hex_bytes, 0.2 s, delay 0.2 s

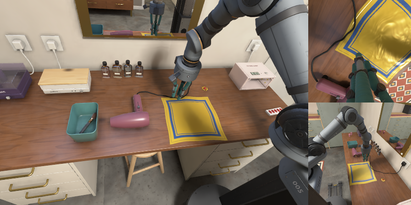R 173 547 548, -2 100 6, 100 3 -5, 20. Base. Camera 645, 8 74 66, 99 -11 0

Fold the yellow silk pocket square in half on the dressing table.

8A586E8897F8810944D76800800800
